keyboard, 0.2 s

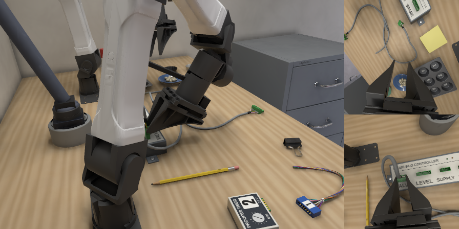R -62 283 508, -53 83 -19, -33 0 94, 20. L -61 193 801, 9 96 -25, -91 19 38, 32. Camera 1103, -2 45 89, 100 5 0

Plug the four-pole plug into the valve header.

R> x10
